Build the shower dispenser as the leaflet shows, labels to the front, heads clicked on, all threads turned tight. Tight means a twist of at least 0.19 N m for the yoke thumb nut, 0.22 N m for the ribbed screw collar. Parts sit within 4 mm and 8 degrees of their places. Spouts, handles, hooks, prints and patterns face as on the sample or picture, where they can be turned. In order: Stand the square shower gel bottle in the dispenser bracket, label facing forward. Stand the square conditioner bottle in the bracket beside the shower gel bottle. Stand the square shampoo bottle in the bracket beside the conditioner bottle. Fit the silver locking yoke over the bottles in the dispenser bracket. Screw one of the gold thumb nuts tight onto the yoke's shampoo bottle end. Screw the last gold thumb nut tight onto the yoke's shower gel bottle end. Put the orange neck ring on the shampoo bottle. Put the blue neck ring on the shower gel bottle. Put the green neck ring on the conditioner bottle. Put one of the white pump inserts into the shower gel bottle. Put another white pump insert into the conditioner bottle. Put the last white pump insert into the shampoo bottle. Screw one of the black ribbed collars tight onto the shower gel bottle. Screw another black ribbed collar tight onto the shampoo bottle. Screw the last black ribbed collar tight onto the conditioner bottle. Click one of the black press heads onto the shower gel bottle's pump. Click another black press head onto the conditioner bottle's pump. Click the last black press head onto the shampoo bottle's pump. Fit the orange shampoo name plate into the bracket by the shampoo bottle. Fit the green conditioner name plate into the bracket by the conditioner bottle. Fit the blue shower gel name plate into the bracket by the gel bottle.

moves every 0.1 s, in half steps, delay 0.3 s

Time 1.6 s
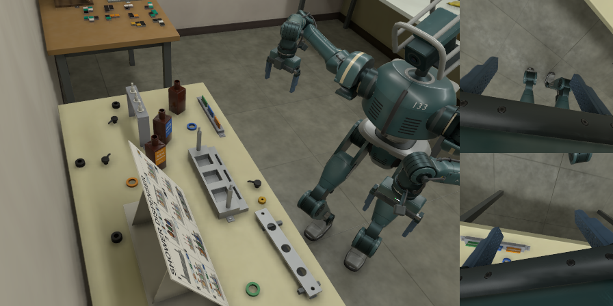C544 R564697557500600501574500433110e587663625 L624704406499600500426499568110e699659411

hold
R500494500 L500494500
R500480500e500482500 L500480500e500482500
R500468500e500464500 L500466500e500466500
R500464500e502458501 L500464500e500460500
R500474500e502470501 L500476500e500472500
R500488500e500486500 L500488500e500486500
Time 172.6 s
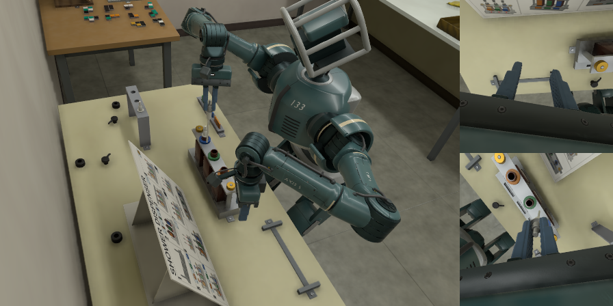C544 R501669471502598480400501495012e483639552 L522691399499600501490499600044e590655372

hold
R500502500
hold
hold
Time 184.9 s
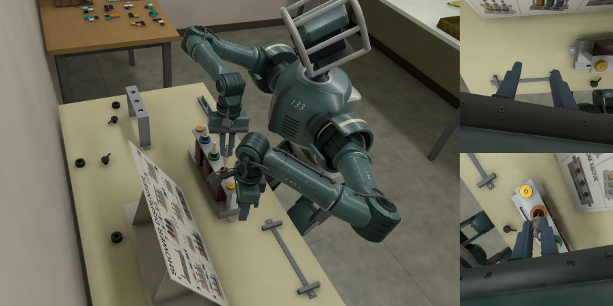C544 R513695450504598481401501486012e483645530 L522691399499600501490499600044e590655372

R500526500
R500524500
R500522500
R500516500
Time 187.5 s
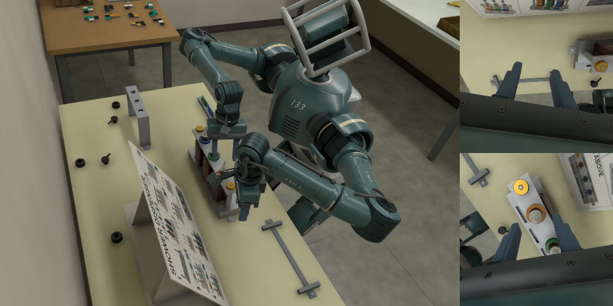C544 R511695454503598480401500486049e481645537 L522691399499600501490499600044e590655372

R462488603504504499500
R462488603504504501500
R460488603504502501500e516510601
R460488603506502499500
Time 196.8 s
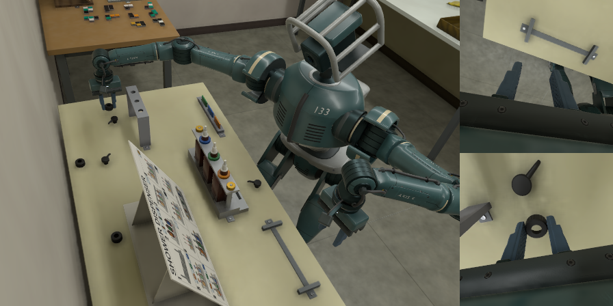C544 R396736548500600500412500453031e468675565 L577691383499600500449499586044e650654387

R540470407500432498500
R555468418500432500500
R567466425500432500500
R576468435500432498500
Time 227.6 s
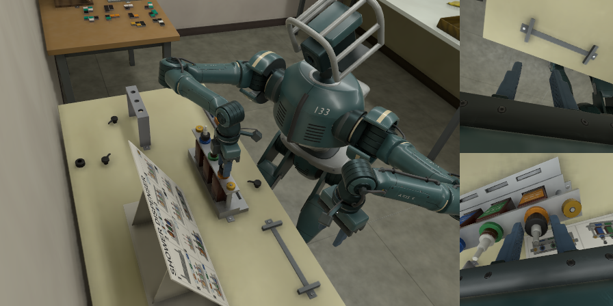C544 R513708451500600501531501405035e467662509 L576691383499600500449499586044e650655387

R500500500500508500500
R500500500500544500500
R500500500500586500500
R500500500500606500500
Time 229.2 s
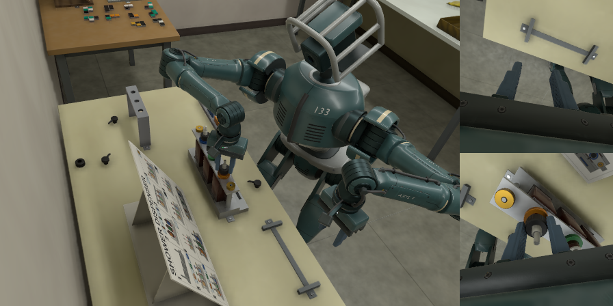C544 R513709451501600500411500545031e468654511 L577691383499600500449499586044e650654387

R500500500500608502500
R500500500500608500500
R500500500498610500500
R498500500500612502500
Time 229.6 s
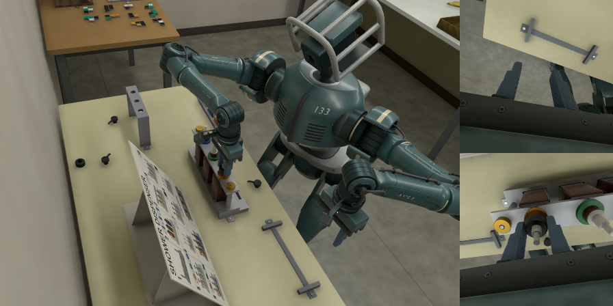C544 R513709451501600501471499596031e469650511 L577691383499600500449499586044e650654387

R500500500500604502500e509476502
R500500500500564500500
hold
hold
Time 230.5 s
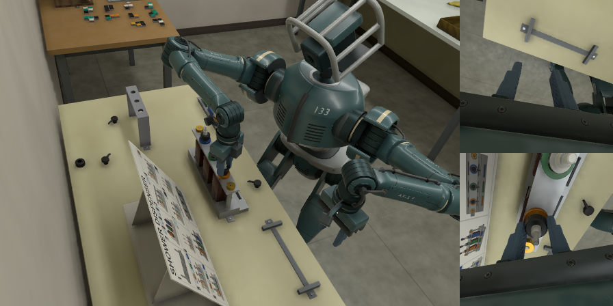C544 R513709451501600501557499582031e470645512 L577691383499600500449499586044e650654387

R500500500500476500500
R500500500500434500500
R500500500500404500500
R498500500500396500500
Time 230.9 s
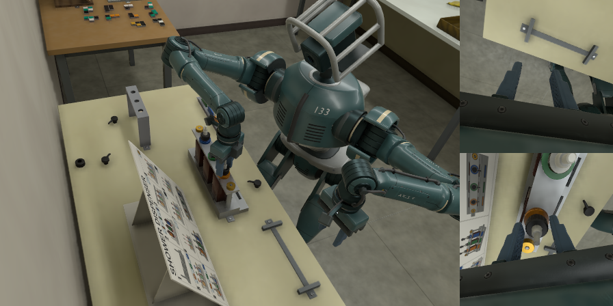C544 R513709451500600501556499583039e470645512 L576691383499600500449499586044e650654387

R500500500500394500500
R500500500500394500500e496514499
R500500500500394500500
R500500500500394500500
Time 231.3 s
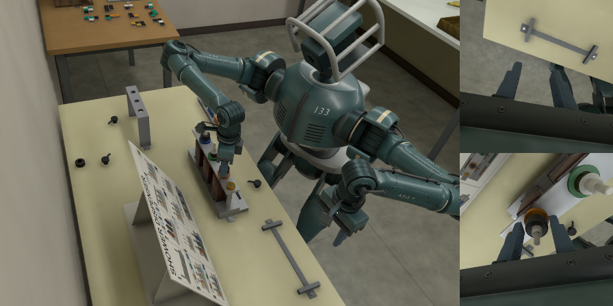C544 R513709451500600501490499599039e469650511 L576691383499600500449499586044e650654387

R500502500500392500500
R500502500500392500500
R500500500500392500500e498510499
R500500500500394500500
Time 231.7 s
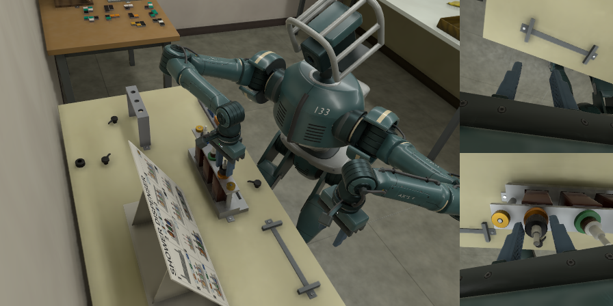C544 R513709451500600501416500555039e468653511 L577691383499600500449499586044e650655387

R500500500500392500500
R500500500500392500500
R500500500500392500500
R500500500500394500500
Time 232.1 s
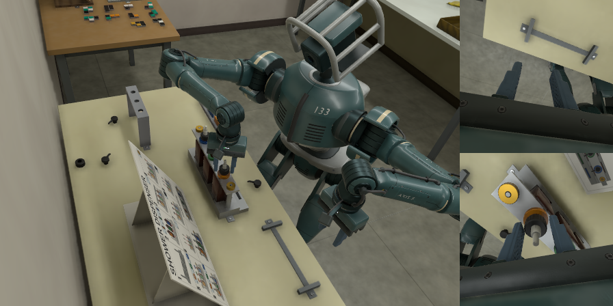C544 R513709451500600500401500488039e467656510 L577691383499600500449499586044e650654387

R500500500500394500500e500508498
R500500500500392500500
R500500500500392500500
R500502500500394500500
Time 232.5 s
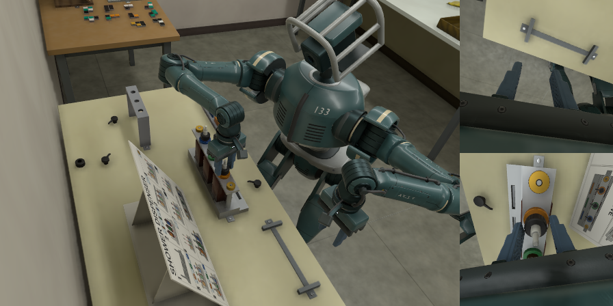C544 R513709451500600500439500421039e467660510 L576691383499600500449499586044e650654387

R500500500500418500500
R502500500500460500500
hold
R500500500500498500500
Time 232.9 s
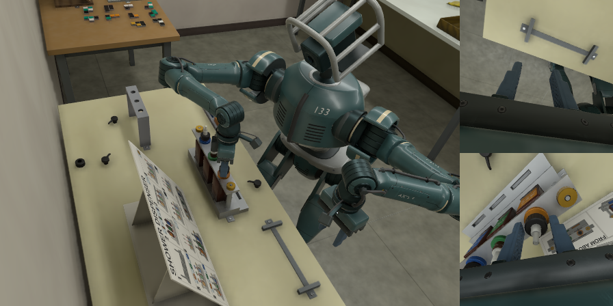C544 R513709451500600500512500401039e467662510 L577691383499600500449499586044e650655387

hold
hold
R500500500500502500461
hold
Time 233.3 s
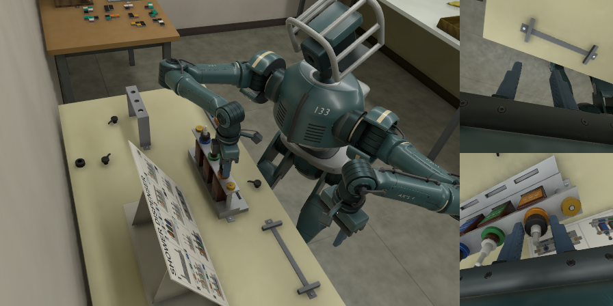C544 R513709451500600500523500403039e467663509 L577691383499600500449499586044e650655387

hold
hold
R500500500500524500500
R500500500500566500500e502484501
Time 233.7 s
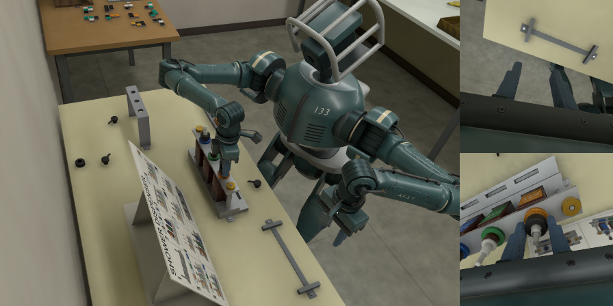C544 R513709451500600500522500403032e467663509 L576691383499600500449499586044e650655387

R500500500500596500500
R500500500500604500500
R500500500500606500500
R500500500500606500500
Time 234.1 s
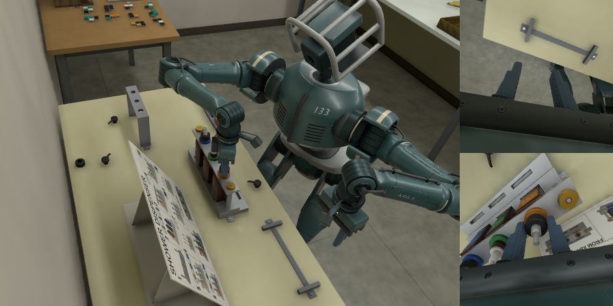C544 R513709451500600500481500402032e467660510 L577691383499600500449499586044e650654387

R500500500500608500500
R500500500500608500500e501482506
R500500500500608500500
R500500500500608500500
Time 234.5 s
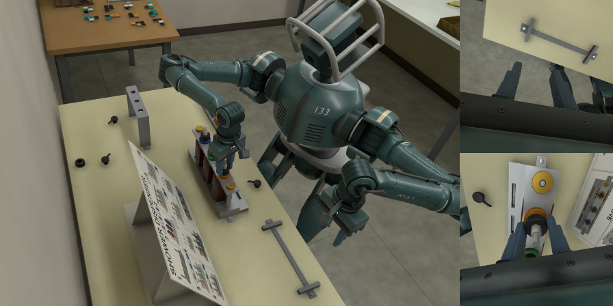C544 R513709451500600501412501453032e467658510 L576691383499600500449499586044e650654387

R500500500500606500500
R500500500500606500500
R500500500498606500500e505480503
R500500498498606500500
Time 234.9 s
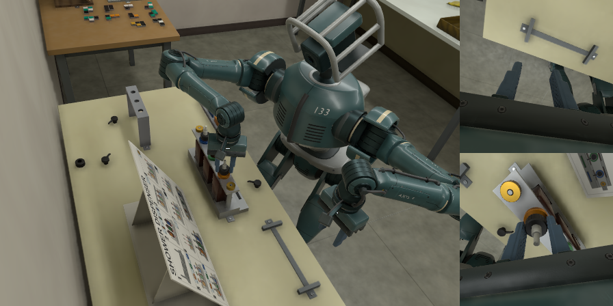C544 R513709451501600501402500521032e468655511 L577691383499600500449499586044e650655387

R500500498500606500500
R500500498500608500500
R500500500500606500500
R500500500500608500500e505478505
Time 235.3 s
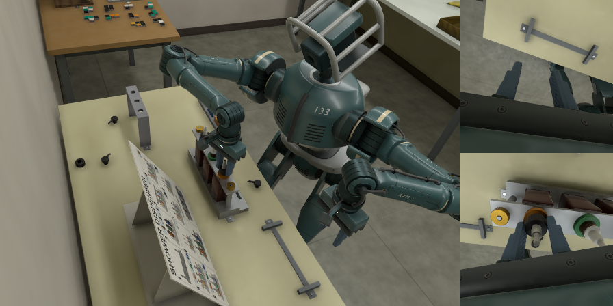C544 R513709451501600501455500589032e468652511 L576691383499600500449499586044e650654387

R498500500500606500500
R500500500500606500500
R500500500500584502500
R500500500500540502500
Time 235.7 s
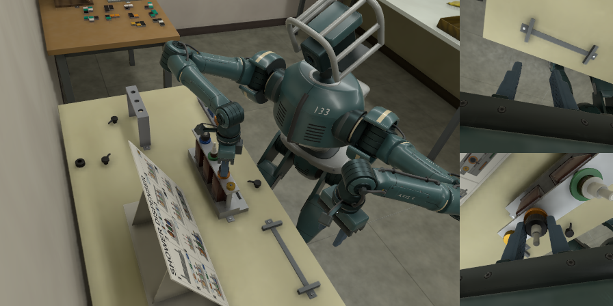C544 R513709451501600501522499598032e469648512 L577691383499600500449499586044e650654387

hold
hold
hold
hold
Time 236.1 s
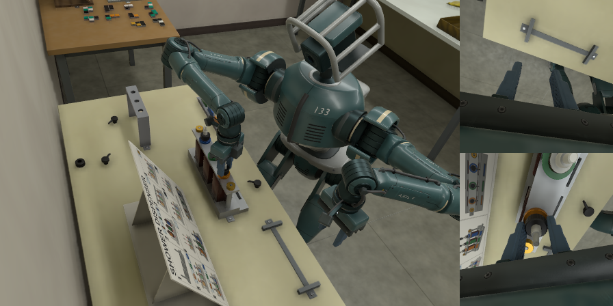C544 R513709451501600501557499582032e470646512 L577691383499600500449499586044e650655387

R498500499498500500510
R498500499498500500507
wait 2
R502500501500478500500
R500500502500434500500
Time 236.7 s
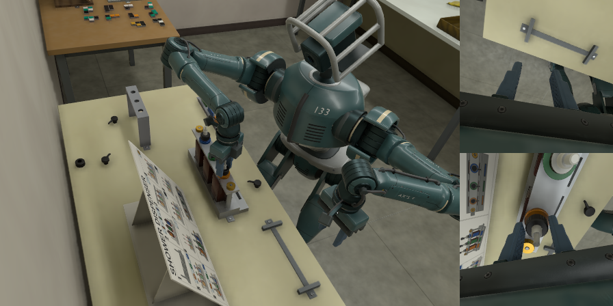C544 R513709451501600500557500582039e470646512 L576691383499600500449499586044e650654387

R500500500500404500500
R500500500500394500500
R500500500500394502500e497512497
R500500500500392502500
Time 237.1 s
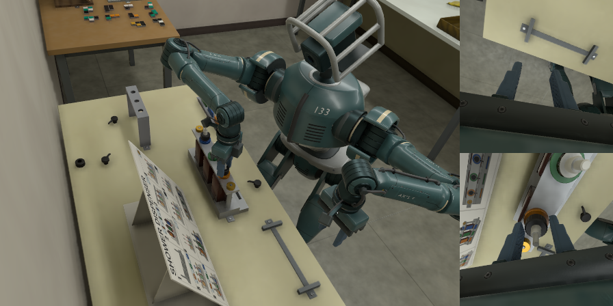C544 R513709451501600500528500596039e469649512 L577691383499600500449499586044e650655387

R500500500500394500500
R500500500500394500500
R500500500500392500500
R500500500500392500500e499510496
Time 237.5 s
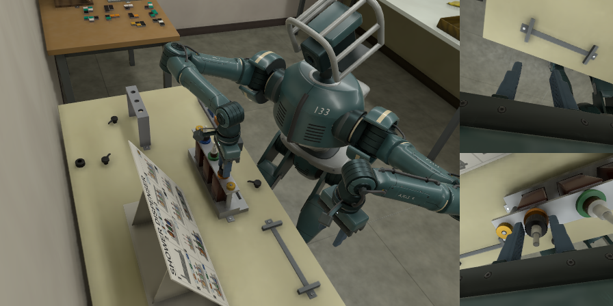C544 R513709451500600501452500587039e468652511 L577691383499600500449499586044e650655387

R500502500500392500500
R500500500500394500500
R500500500500394500500
R500500500500394500500
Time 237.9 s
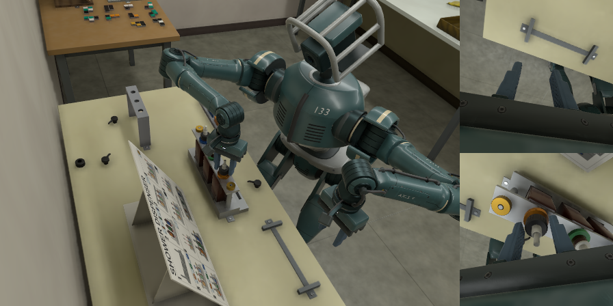C544 R513709451501600501403500526039e468655511 L576691383499600500449499586044e650654387

R500500500500394500500
R500500500500392500500e500506498
R500500500500392500500
R500500500500392500500
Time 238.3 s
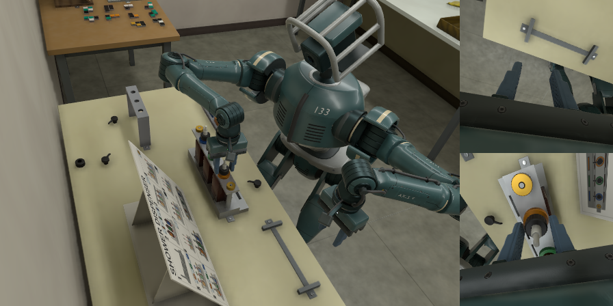C544 R513709451500600501413501450039e467659510 L576691383499600500449499586044e650655387

R500502500500394500500
R500502500500392500500
R500500500500416500500
R500500500500458500500
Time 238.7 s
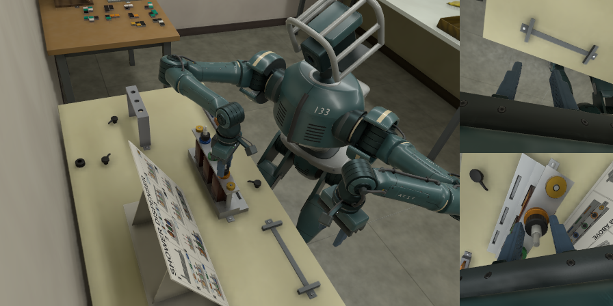C544 R513709451500600501475501403039e467661509 L577691383499600500449499586044e650655387

hold
hold
R500500500500500500461
hold
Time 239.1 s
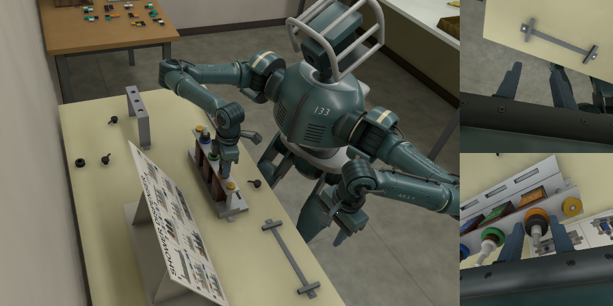C544 R513709451500600500523500403039e467663509 L577691383499600500449499586044e650655387

hold
hold
R500500500500508500500
R500500500500542500500
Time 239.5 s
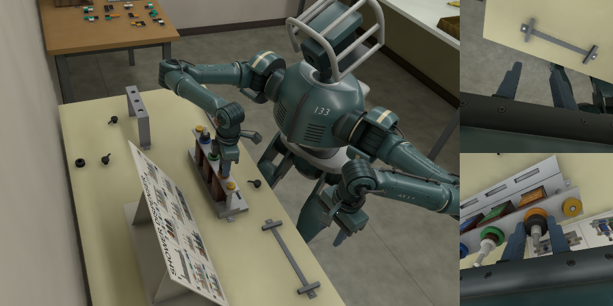C544 R513709451500600501524500403032e467663509 L577691383499600500449499586044e650655387

R500500500500578500500e501484504
R500500500500596500500
R500500500500598500500
R500500500500598500500
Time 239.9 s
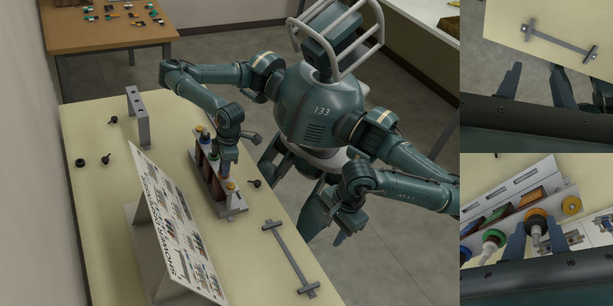C544 R513709451500600501503501400031e467661509 L577691383499600500449499586044e650655387

R500500500498600500500
R500500500498600500500
R500500500500600500500e503482503
R500500498500600500500
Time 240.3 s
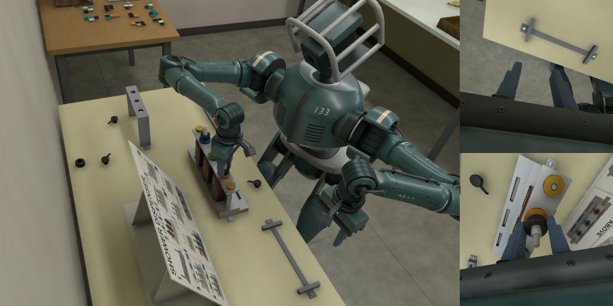C544 R513709451501600501435501424031e467659510 L577691383499600500449499586044e650655387

R500500498500600502500
R500500500499598502500
R498500500498600500500
R498500500498600500500
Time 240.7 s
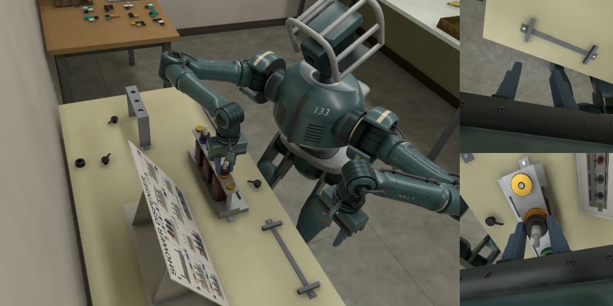C544 R513710451501600501401501488031e468656510 L577691383499600500449499586044e650655387

R498500499500598502500
R500500498500584502500e504480501
R500500500500570502500
R500500500499564502500
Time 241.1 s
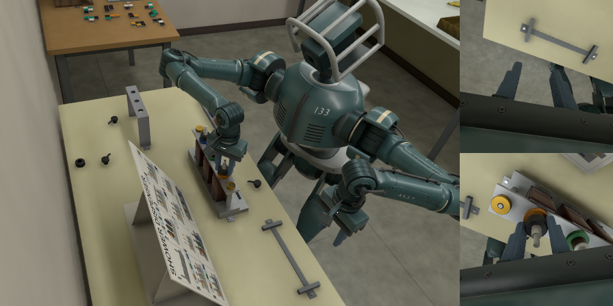C544 R513710451501600501424500565031e468654511 L576691383499600500449499586044e650655387

R500500500498562500500
R498500499500562500500
R498500499500560500500
R500500500500560502500
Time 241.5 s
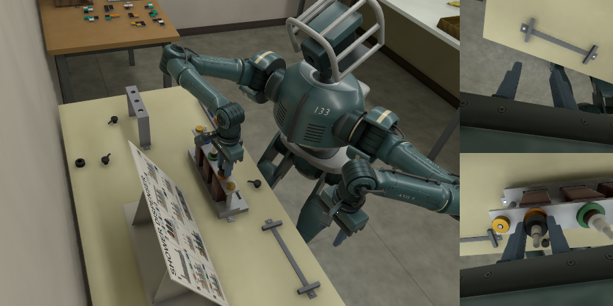C544 R513710451501600500464500593031e469651511 L577691383499600500449499586044e650655387

R498500500500562502500
R498500500500564502500
R500500500500496500500
hold
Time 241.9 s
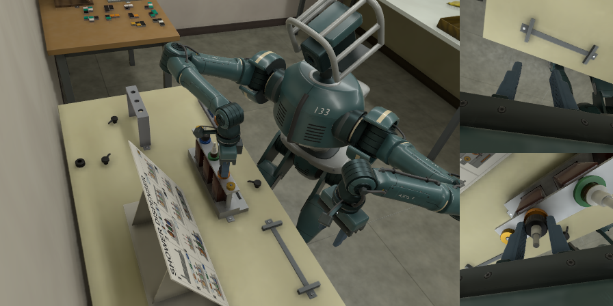C544 R513710451501600501507499600031e469650512 L577691383499600500449499586044e650655387

hold
hold
hold
R500500500500496500519
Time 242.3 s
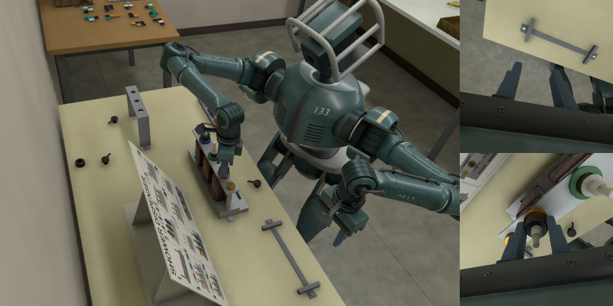C544 R513710451500600501507499600031e469650511 L576691383499600500449499586044e650655387

hold
hold
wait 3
R500498500
R500484500
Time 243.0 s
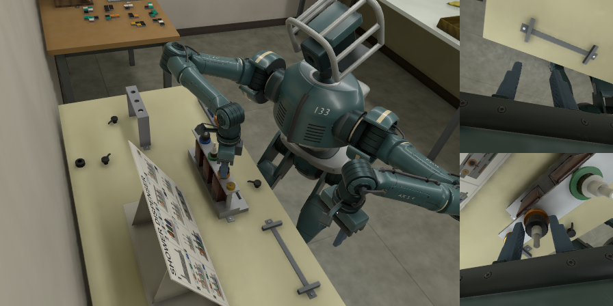C544 R513710451500600501506499600047e469650511 L577691383499600500449499586044e650655387

R500464500
R488446503
R473442507
R444464514
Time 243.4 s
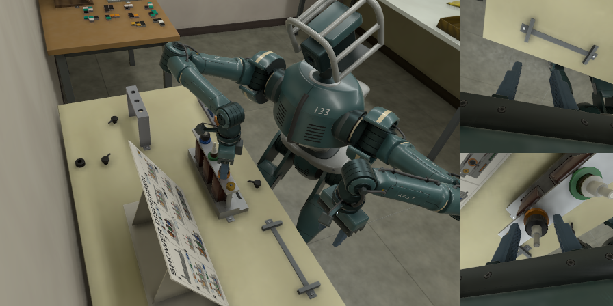C544 R513706451500600501506499600050e469648512 L576691383499600500449499586044e650655387

R417498521501500504500
R399520526502502508500
R397528526501502510500
R397530526501500510500e488520551
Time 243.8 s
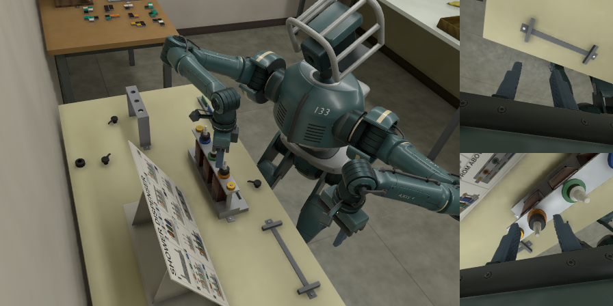C544 R504698453500600500505500600050e467648520 L577691383499600500449499586044e650655387

R399528526501500510500e493516543
R399528524501502512500e493518539
R399530526501502512500e495518536
R399530526502502510500
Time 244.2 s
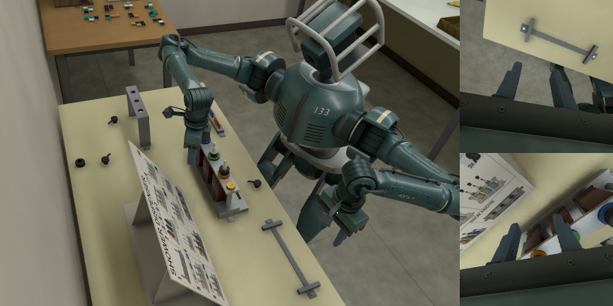C544 R482704458493600501506499600050e465653531 L576691383499600500449499586044e650655387

R397528526501502510500
R399530524501502512500
R401530524501500512500
R399528524501500512500
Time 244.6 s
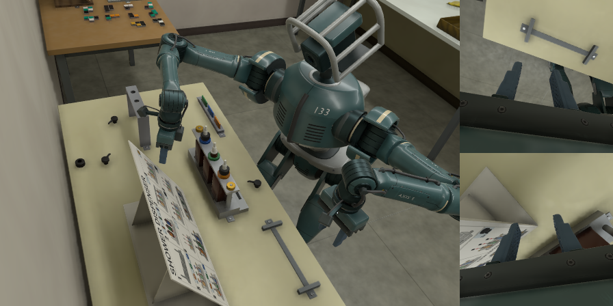C544 R460711464486599503507498600050e463657538 L577691383499600500449499586044e650655387

R397528526501502512500
R399528526501502512500
R399530524501502510500e500508500
R399530524501500510500
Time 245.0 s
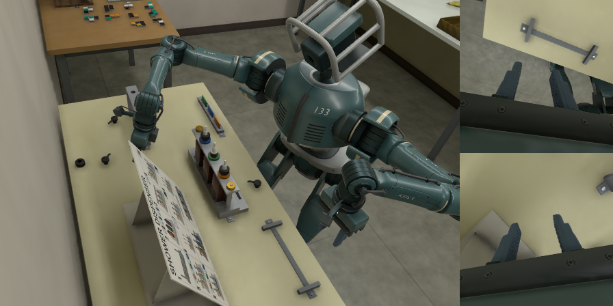C544 R435718470477597503508499600050e463661541 L577691383499600500449499586044e650655387

R399526524499500513500
R401528524499502513500
R401528524501502510500
R410526519500500508500
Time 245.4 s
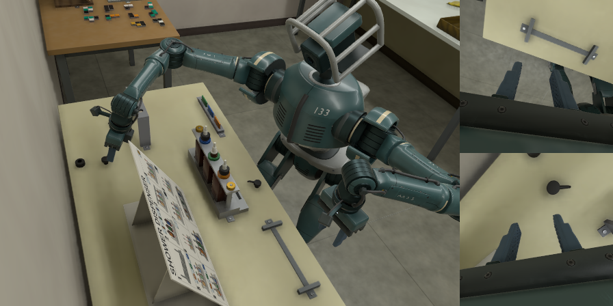C544 R416724474471596504509498600050e463664540 L577691383499600500449499586044e650655387

R422522516500500506500
R439518512
R454512508
R476506502
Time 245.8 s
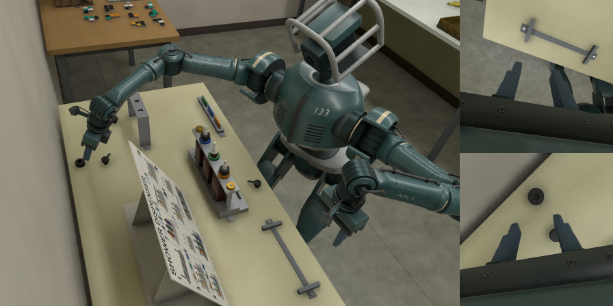C544 R394730480464593505510498599050e462668534 L576691383499600500449499586044e650655387

hold
hold
hold
R500500500
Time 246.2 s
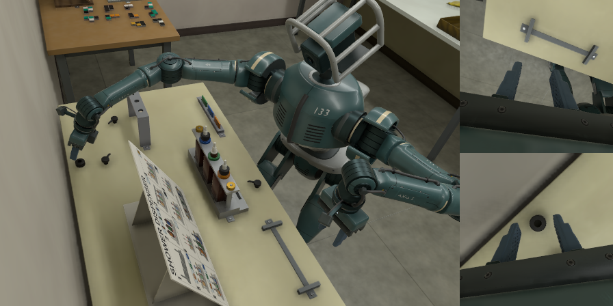C544 R387732481464593505510499599050e462670529 L576691383499600500449499586044e650655387

R500506500
R500520500498502500500
R498536500
R498548500500502502500
R500548498500502502500
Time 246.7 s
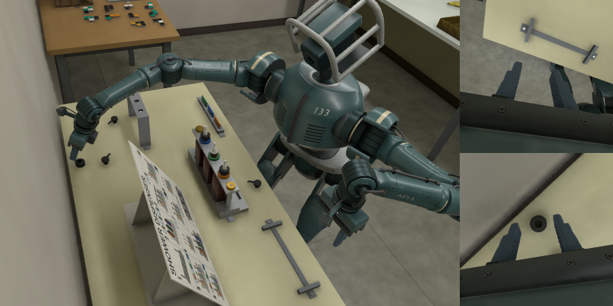C544 R387735481464593504511500599050e462671530 L577691383499600500449499586044e650655387

R500538500
R500524500
hold
hold
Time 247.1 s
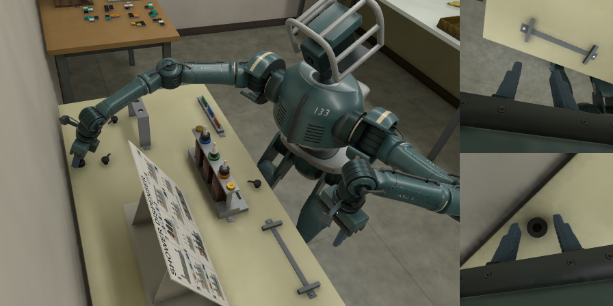C544 R387744481463593505512500599050e462675528 L576691383499600500449499586044e650655387

hold
R500500500500500500460
R500500500500500500460
R500500500500500500460
R500500500500500500461
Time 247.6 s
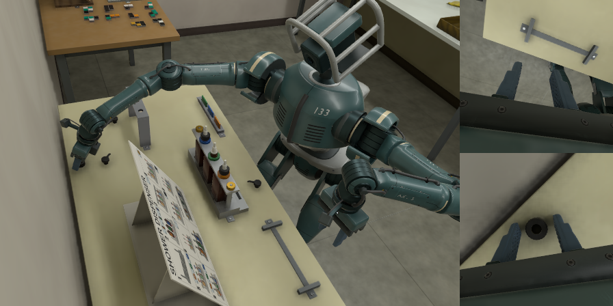C544 R387745481463593505512500599050e462676528 L577691383499600500449499586044e650655387

hold
hold
hold
hold
